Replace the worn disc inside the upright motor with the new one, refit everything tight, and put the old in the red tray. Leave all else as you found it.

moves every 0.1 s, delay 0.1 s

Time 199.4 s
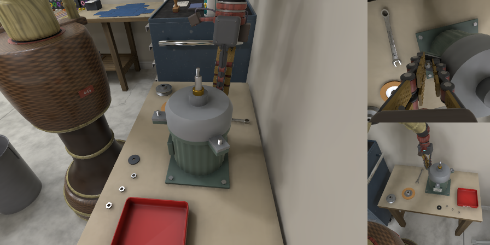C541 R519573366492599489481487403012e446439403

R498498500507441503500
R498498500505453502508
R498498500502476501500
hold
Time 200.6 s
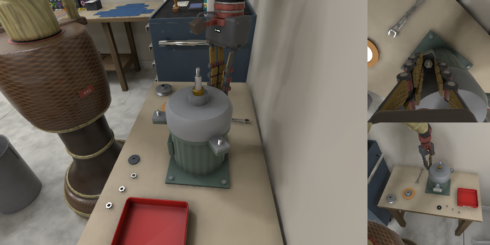C541 R519573366495600493550496413020e445438402

R500494501498559495500
R499498501497560495500
R499499501497560496500
R499499501498560496500
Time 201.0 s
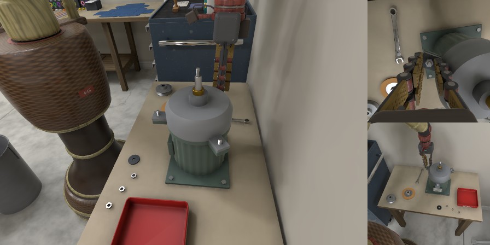C541 R519571367495600493458491410020e444437402

R499498500498560495500
R497498499497561496500
R497497498497561496500
R498500498497560495500
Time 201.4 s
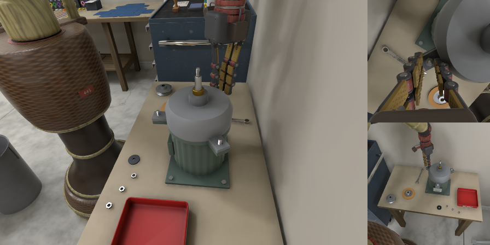C541 R519571367494600493407492465020e444437402

R498504498497560495500
R498505499498547496490
R498502500499524498500
R499499500
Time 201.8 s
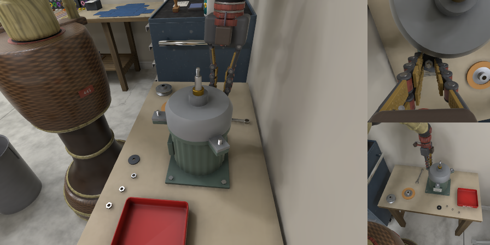C541 R518573366495600493407498537020e444439402

hold
R499498500500500500500
hold
R499498500500487501496
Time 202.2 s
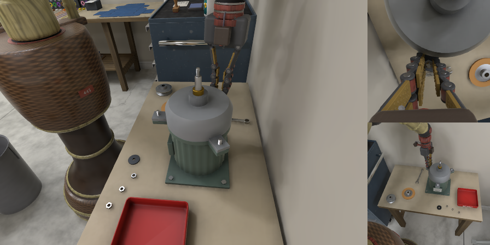C541 R518573366495600493408498539012e445439402

R499498500500464504500
R499498500501447507500
R499498500501441508500
R499498500502440508500
